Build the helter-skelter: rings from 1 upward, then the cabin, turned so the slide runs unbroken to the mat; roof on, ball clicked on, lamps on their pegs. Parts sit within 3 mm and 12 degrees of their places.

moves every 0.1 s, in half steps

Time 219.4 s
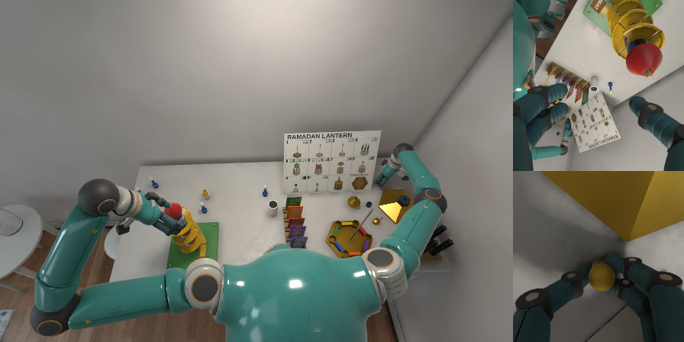C555 R649774423500600502425501433007t500487645i512515647m488509647e637695351 L438669332532591526439499579064t500541645i512460646m488460647e385665271

Rm500489495
Rt500513494i500487495m500493497
Rt500507497i500489496m500500501
R500496500
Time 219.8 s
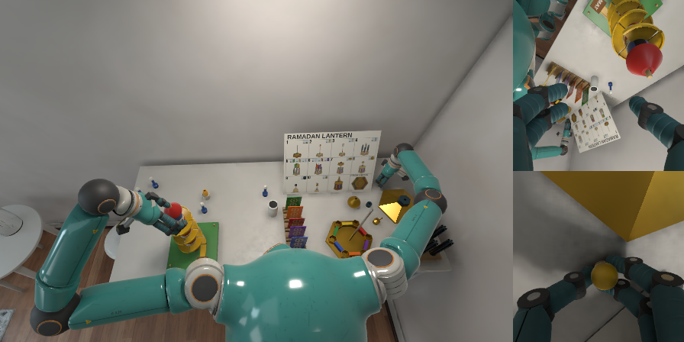C555 R649774423500600502425501433002t500490644i512515646m488504644e637695351 L438669332532591526439499579064t500541645i512460646m488460647e385665271

R500468500
R500434502t500508497e512458495
R498404500
R489392495500498502500
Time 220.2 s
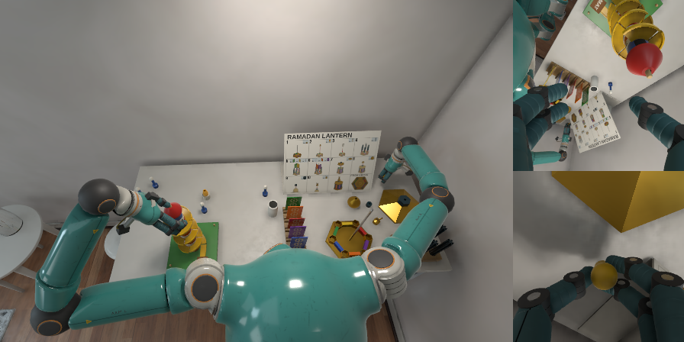C555 R649761423500600502425501433003t500490644i512515646m488504645e640687349 L438669332532591526439499579064t500541645i512460646m488460647e385665271

R462392485498490500500
R434404474498484500500t500509496i500487495m500499500
R410418464500480500500t500511495i500486494m500498499
R399430459500476502500t500512494i500485494m500497499
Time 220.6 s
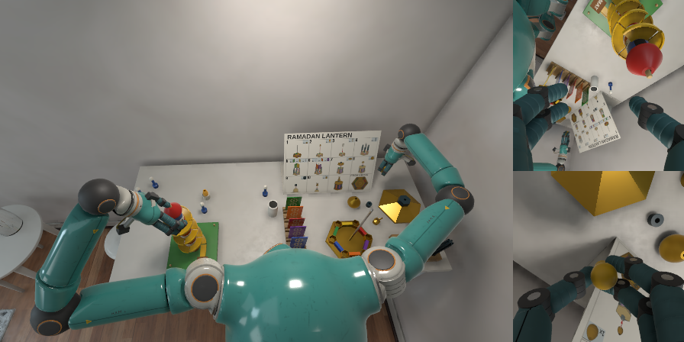C555 R636740418500600502433502426003t500490644i512515646m488504645e644676343 L438669332532591526439499579064t500541645i512460646m488460647e385665271

R393438458498474501500e506466485
R392440460498476501500e497466497
R390440459498476500500
R390438459500474502500
